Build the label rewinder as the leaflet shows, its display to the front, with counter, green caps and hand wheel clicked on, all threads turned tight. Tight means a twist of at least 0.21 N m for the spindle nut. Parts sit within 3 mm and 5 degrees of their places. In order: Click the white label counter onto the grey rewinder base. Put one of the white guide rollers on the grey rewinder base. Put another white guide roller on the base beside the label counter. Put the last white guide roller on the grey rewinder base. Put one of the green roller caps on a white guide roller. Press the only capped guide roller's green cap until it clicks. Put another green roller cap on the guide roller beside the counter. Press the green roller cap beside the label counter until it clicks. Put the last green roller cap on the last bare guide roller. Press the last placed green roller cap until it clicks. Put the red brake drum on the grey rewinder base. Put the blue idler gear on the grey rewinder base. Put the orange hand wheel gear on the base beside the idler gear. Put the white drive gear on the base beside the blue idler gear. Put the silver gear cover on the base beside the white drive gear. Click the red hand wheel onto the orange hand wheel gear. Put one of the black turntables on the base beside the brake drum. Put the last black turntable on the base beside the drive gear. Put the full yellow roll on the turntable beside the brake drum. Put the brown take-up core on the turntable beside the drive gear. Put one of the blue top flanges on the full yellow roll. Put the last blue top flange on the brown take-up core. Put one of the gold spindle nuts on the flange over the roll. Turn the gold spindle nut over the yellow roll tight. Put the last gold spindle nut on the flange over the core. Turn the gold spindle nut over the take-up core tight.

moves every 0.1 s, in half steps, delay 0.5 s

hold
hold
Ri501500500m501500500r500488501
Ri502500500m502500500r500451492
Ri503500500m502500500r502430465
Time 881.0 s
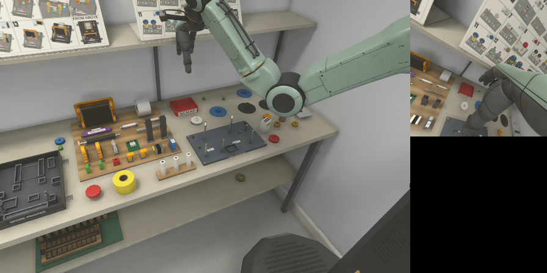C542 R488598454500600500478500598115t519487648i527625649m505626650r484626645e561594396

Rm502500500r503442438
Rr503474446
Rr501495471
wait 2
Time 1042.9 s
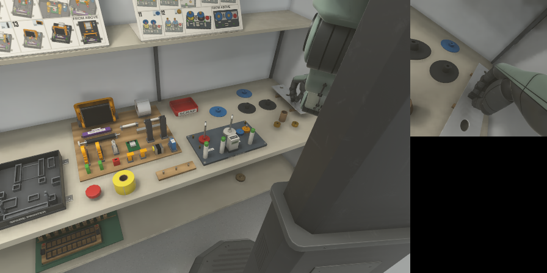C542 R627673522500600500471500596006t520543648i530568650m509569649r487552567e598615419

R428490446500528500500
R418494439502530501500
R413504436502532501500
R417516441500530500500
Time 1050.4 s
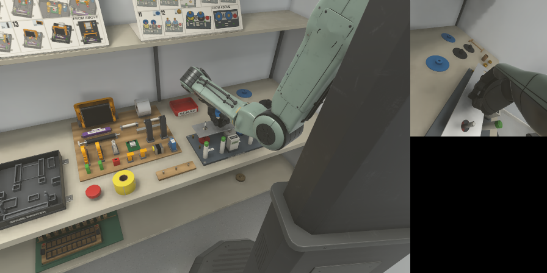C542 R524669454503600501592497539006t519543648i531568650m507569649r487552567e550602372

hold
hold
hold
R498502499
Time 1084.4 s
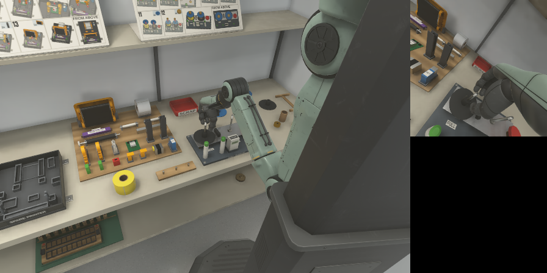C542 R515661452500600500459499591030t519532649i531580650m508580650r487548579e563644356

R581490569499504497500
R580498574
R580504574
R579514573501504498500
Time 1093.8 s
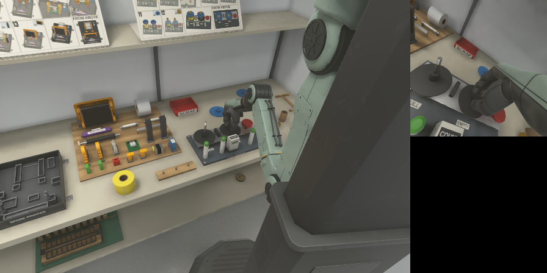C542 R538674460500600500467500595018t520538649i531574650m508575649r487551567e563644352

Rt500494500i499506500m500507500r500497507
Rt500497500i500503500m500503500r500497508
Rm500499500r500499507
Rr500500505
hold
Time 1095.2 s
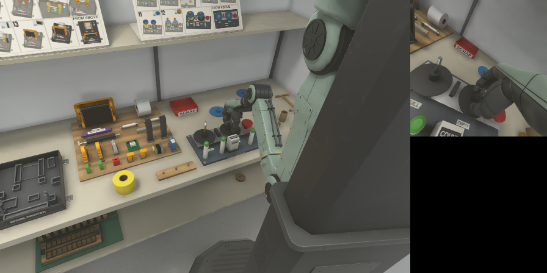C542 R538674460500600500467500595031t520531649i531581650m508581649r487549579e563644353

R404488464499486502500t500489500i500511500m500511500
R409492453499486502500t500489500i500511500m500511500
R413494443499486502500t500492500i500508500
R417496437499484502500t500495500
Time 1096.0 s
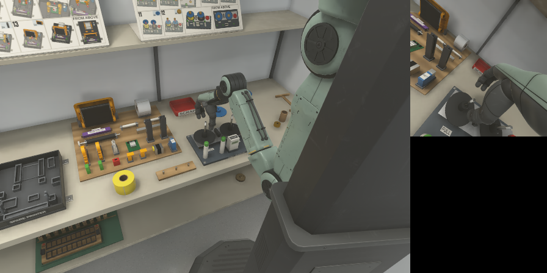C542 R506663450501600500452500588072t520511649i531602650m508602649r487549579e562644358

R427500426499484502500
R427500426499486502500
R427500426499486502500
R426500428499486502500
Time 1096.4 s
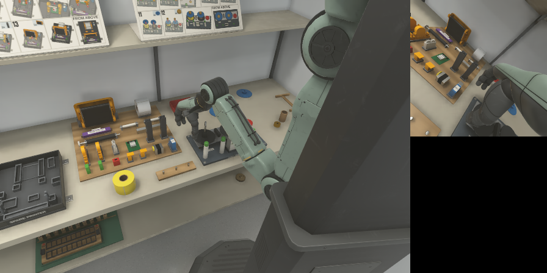C542 R488663435501600500443500582078t520508649i531605650m508604649r487549579e562644358

R426502428497486501500
R427504426497486501500
R426504428499490502500
R427504429
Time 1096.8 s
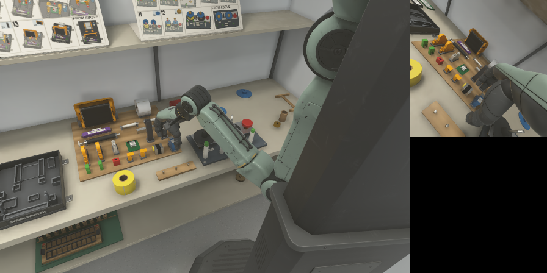C542 R472663418501600501434500575078t520508649i531605650m508604649r487549579e560644359

R434504433
R443506445
R461512461
R477520477
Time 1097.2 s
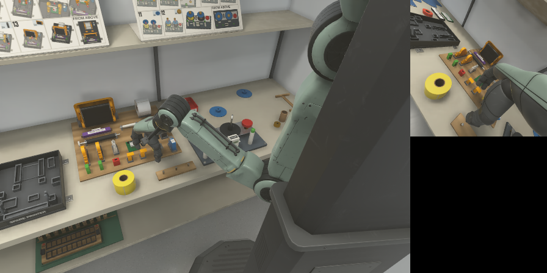C542 R455663402501600500427500568078t520508649i531605650m508604649r487549579e552643361

R490518490
R498514499
R502508501
hold
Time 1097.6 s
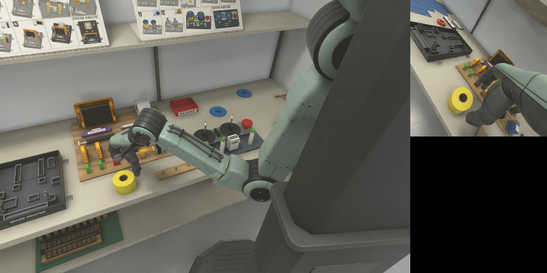C542 R441665389501600501426500567078t520508649i531605650m508604649r487549579e544642360

hold
hold
hold
R500510500
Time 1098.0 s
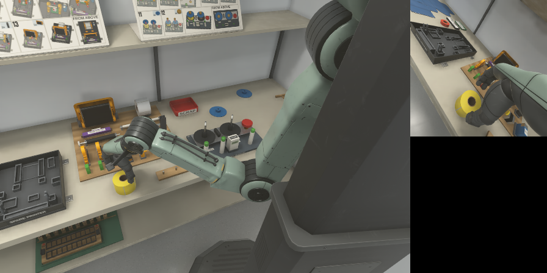C542 R439668387500600500426500567078t520508649i531605650m508604649r487549579e544642360

R500520500
R500528500
R500532500
R500530500
R502526501t500502500i500499500m500498501
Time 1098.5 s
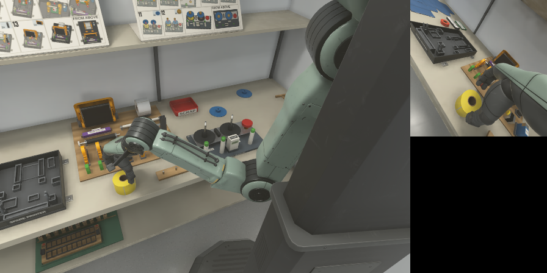C542 R439669387500600500426500567078t520508649i531605650m508604649r487549579e545642360

R502520501t500503500i499500500m500499500
R500514500t500508500i499497500m500497500r500500499
Rt500501500i500498500m500499500r500500501
hold
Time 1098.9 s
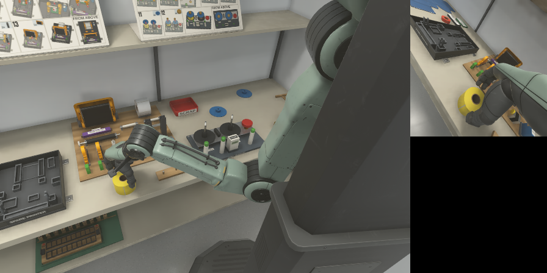C542 R439675387500600500426500567078t520508649i531605650m508604649r487549579e546642360

Rt500499500m500498500r500500501
Ri500496500m500495500
Rt500499500m500495500
Ri500496500m499500500
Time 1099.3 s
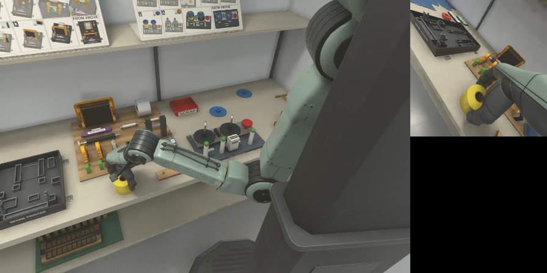C542 R439679387500600500426500567071t520512649i530603650m508602650r487549579e547643359

Ri500495500m500501500
Ri500495500
Rt500501500i500500499m500499500
Rt500508500i500499500m500496500r500500498
Rt501514500i499496500m500494499r500500496
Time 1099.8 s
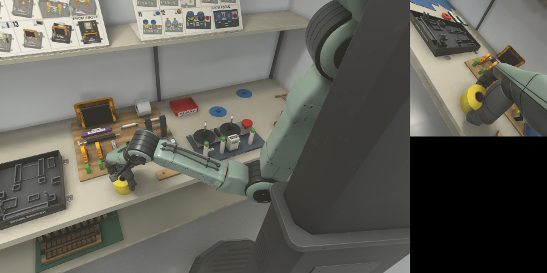C542 R439679387500600500426500567069t519510649i531599650m508598650r487549580e547643359

Rt501516499i499493500m500493499
Ri499492499r500500496
Rt501515499i500490499m500491499r500500497
Rm500491498r500500497
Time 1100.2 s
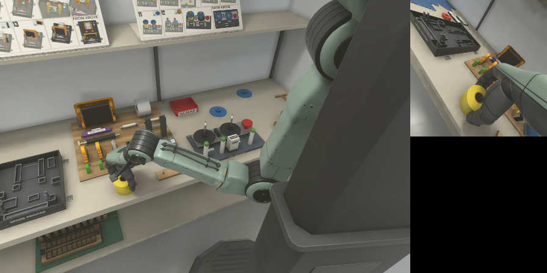C542 R439679387500600500426500567068t519511649i531597650m508598650r487549580e547643359

Rr500500497
Rt500516498i499491499r500501497
R502498501
R510482507r500501497
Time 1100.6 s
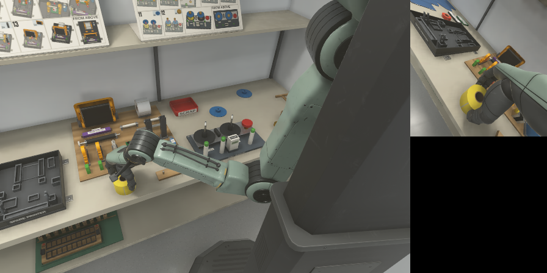C542 R439679387500600500426500567065t520513649i531597650m508597650r487549575e547643359

R520464516499504502500
R541458535499508502500
R561458553500510500500m500493499r500501498
R572458561501512498500
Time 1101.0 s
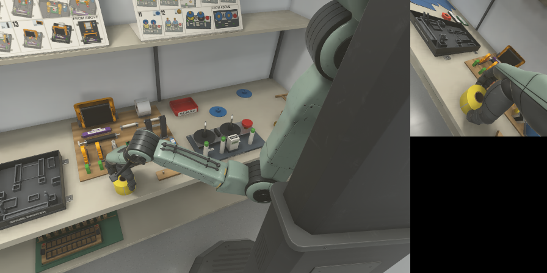C542 R439679387500600500426500567065t520512649i531596650m508597650r487549571e547643360

R574458565501512498500
R576462566501512498500
R575462563500512500500
R577462564501514498500
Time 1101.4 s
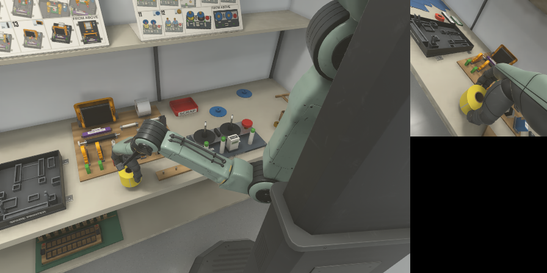C542 R448671394499600500430500571065t519512649i531596650m508597650r487550568e552643360

R576462566499514497500
R576462566499512497500
R576464566501512498500
R578466567501514498500
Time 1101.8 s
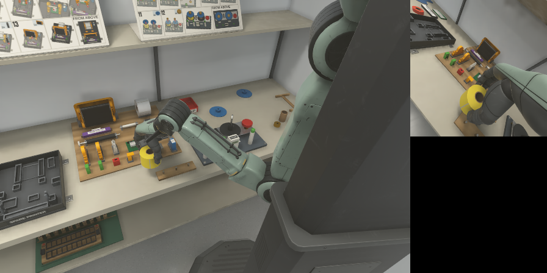C542 R464662408499600500436500577065t519512649i531596650m508597650r487551567e559644359

R578468567501514498500t502516499r500501500
R577472569501512498500
R577476569501512498500
R572482566501512498500
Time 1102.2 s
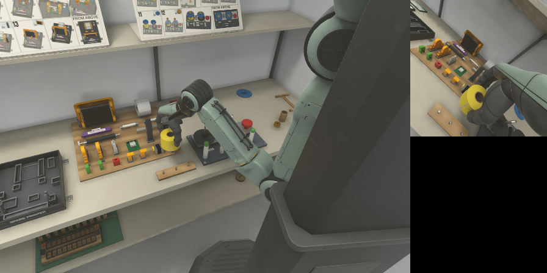C542 R481654423499600499444500583065t519513649i531596650m508597650r487551567e561644359

R563488557501510498500
R548496543501508498500
R531506529501506498500
R514512515
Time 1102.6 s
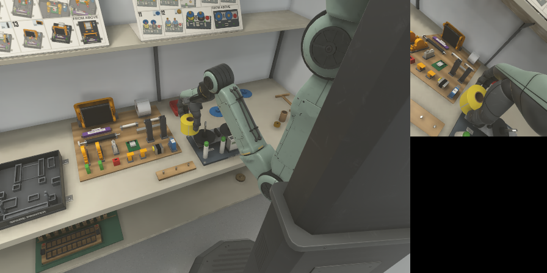C542 R498648437499600499452500588065t520512649i531596650m508597650r487552567e559644361

R505510503
R501506498
hold
hold
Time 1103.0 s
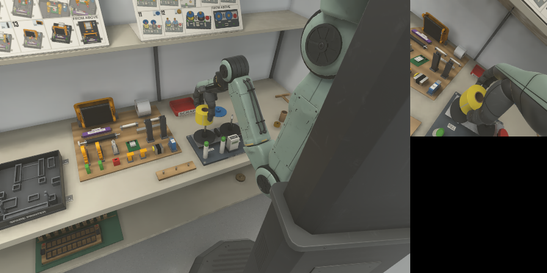C542 R509647447499600499458500591065t520512649i531596650m508597650r487552567e559643364

hold
hold
R497506501
R496516502
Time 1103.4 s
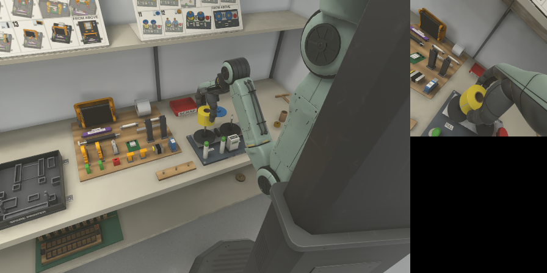C542 R510649448500600499458500591065t520512649i531596650m508597650r487552567e560644362

R499530502
R500540500
R501542498
R500540500
R500530500
R500520500
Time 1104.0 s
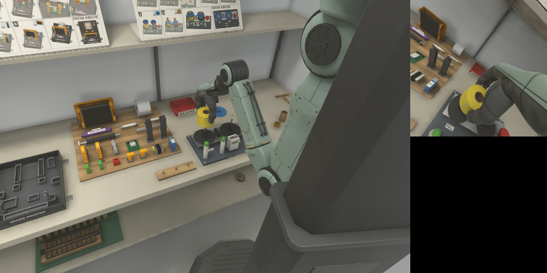C542 R510651448500600499458500591065t520512649i531596650m508597650r487552567e560644362

R500512500
R501512498
R500512500
R500510500
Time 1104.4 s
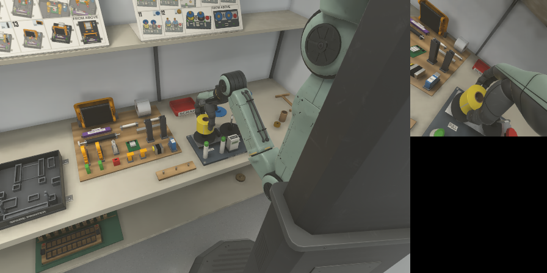C542 R510661448500600499458501591065t520512649i531596650m508597650r487552567e563644356

R500506500
hold
hold
hold
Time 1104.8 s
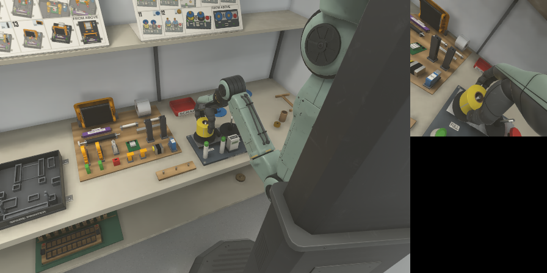C542 R510664448500600499458500591065t520512649i531596650m508597650r487552567e564644355

R500510500
R500522500
R501520498
R500510500
R500506500
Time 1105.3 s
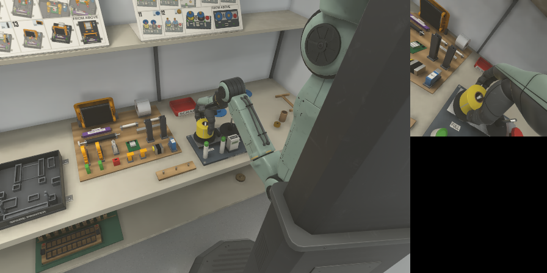C542 R510665448500600500458500591065t520512649i531596650m508597650r487552567e564644354

hold
hold
hold
Rt500508500i499496500m500496500
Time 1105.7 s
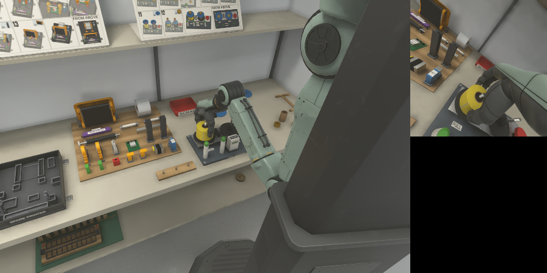C542 R510669448500600500458500591065t520512649i531596650m508597650r487552567e565644353

Rt500499500i500499500m500499500
Ri500501500m500501500
hold
Rt500501500i500501500m500502500
Rt500499500i500501500
Rt500496500i500506500m500505500r500500501
Rt500494500i500508500m500506500r500498505
Rt500497500i500506500m500505500r500497508
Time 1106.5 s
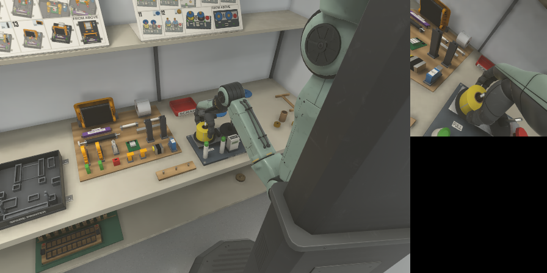C542 R510669448500600500458500591068t520510649i531597650m508598650r487552567e565644352

Rt499500500r500497508
Rt500501500r500499506
Rt500501500r500500504
Rr500500503
hold
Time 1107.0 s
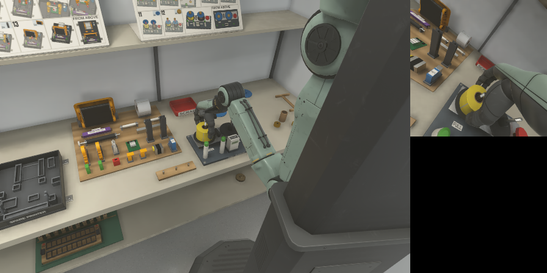C542 R510669448500600500458500591080t520505649i531605650m508604650r487550572e565644352

hold
R508486503
R520472509500502500500t500502500i500498500m500498500
R546476521500504500500t500506500i500495500m500495500
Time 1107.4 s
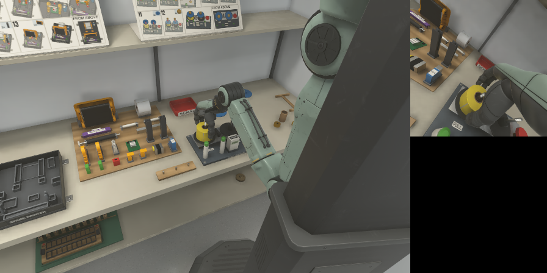C542 R510669448500600500458500591079t519507649i531605650m508605650r487548579e565644352

R571486534500504500500t500509500i500492500m500491500
R588492541500506500500t500511500i500490500m500490500
R594494542501506498500t500511500i500489500m500489500
R596496544501506498500t500510500i500489500m500489500
R596496544499506497500t500508500i500495500m500495500
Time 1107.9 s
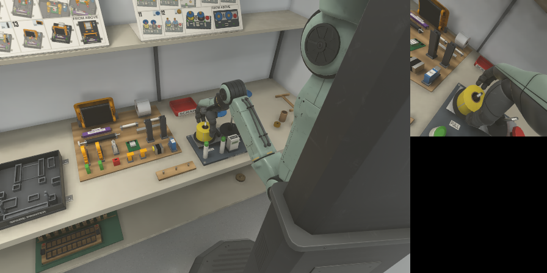C542 R513666449499600500459500591077t519508649i531604650m508604650r487548580e564644354

R598496545499506497500t500502500i499495500m500496500
R596498544501506498500t500502500
R596500544501506498500m500497500
R596500544499506497500t500507499i500496499m500496499r500500498
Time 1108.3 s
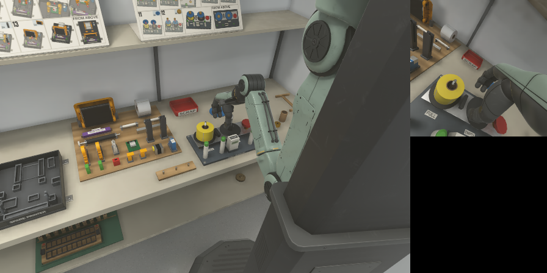C542 R532664458499600500462500593052t520520649i531591650m508591650r487548580e562644356

R596500544499506497500t500501500i501500500m500501500r500500501
R596500544501506498500i500501500m500502500r500500501
R596500544501508498500r500500501
R596500544501508498500t500499500i500501500
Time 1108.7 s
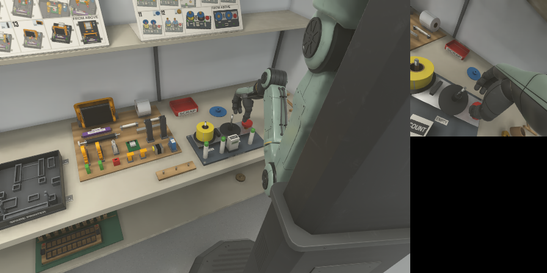C542 R554663468499600500466500594041t520525649i530585650m508585650r487548580e563643365

R594500542501506498500
R594500542501506498500
R585502538501506498500
R574504533
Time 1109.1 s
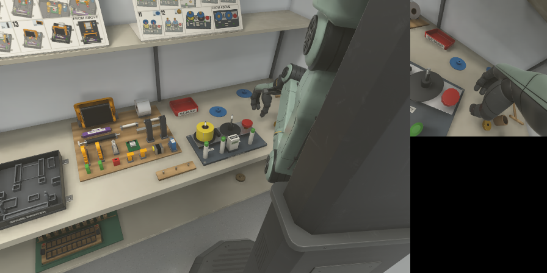C542 R575663477499600500471500596038t520527649i531585650m508585650r487548580e568642377

R552510523499504497500
R531518514
R513518506
R502512501
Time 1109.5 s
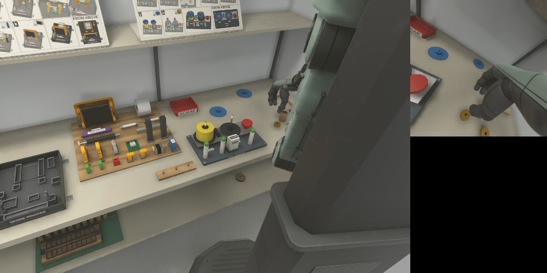C542 R596664487499600500475500597039t519527649i531585650m508585650r487548580e576638388

R498508499
hold
hold
hold
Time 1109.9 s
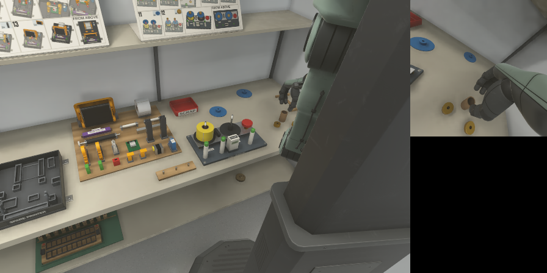C542 R607667491500600499477501597040t519527649i531585650m508585650r487548580e580636391

hold
R497510501502500501500
R496520502
R498528503
